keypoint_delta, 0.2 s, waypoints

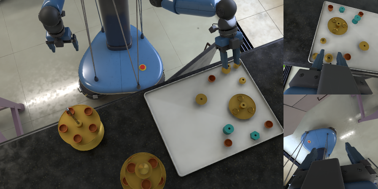R -344 1062 646, 0 100 0, -100 0 -8, 94. L 366 985 528, 24 77 -59, -92 0 -38, 43. Base. Camera 1062, 0 93 37, 100 0 0

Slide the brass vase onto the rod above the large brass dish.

R500499500 L501504500498500501498501499 B500500500
